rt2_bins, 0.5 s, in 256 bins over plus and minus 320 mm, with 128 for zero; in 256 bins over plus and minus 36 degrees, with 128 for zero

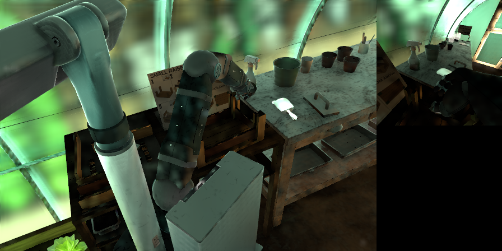R 253 -645 187, 50 -15 -85, -39 -92 -6, 24, tips 15 27 124, 24 66 125, 7 66 125. Base. Camera -337 301 908, 56 -55 -62, -75 -66 -10

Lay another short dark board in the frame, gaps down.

0 128 162 132 127 165 177 191 128 128 128 128 128 128 128 128 128 128 128 128
